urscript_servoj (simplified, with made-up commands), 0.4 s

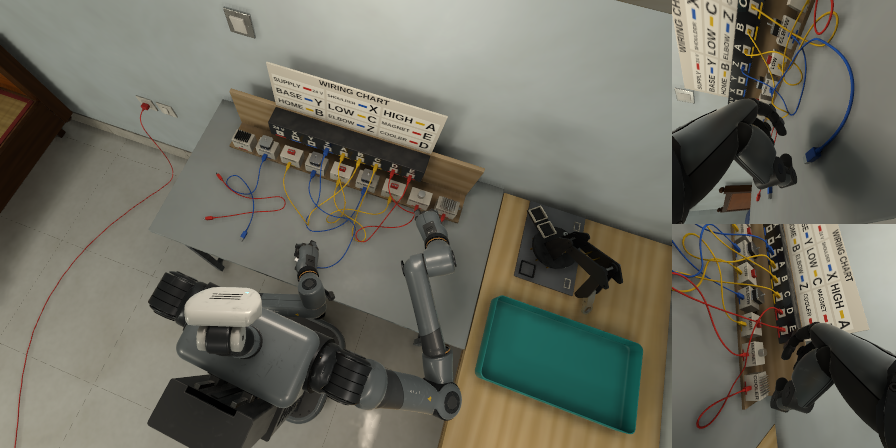R joints 4 58 -4 129 45 -60 -17, 569 -298 1006, 48 -26 -84, 65 74 15, 16, tips 18 23 107, 26 69 109, 6 44 75, -13 40 67. L joints 2 10 -68 113 -52 -114 48, 348 56 854, 5 55 -83, -98 -13 -15, 16, tips 17 -24 107, 26 -69 109, 6 -44 75, -13 -40 67. Torso joints 646. Base. Camera 95 -193 2108, 31 14 -94, 41 -91 0
right: servoj([0.0770, 1.0100, -0.0711, 2.2592, 0.7833, -1.0403, -0.2946])
right: rq_move(212)
right: set_thumb([0.018, 0.023, 0.107])
right: set_index([0.026, 0.069, 0.109])
right: set_middle([0.006, 0.044, 0.075])
right: set_ring([-0.013, 0.040, 0.067])
left: servoj([0.0328, 0.1688, -1.1909, 1.9776, -0.9112, -1.9978, 0.8400])
left: rq_move(211)
left: set_thumb([0.017, -0.024, 0.107])
left: set_index([0.026, -0.069, 0.109])
left: set_middle([0.006, -0.044, 0.075])
left: set_ring([-0.013, -0.040, 0.067])
set_torso([0.646])
set_base([0.000, 0.000, 0.0000])

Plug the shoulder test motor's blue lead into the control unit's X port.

right: servoj([0.0755, 1.0100, -0.0685, 2.2586, 0.7862, -1.0386, -0.2966])
right: set_thumb([0.018, 0.023, 0.108])
right: set_ring([-0.013, 0.040, 0.066])
left: servoj([-0.0329, 0.1400, -1.1680, 1.9183, -0.9617, -1.9347, 0.8653])
left: set_index([0.026, -0.070, 0.109])
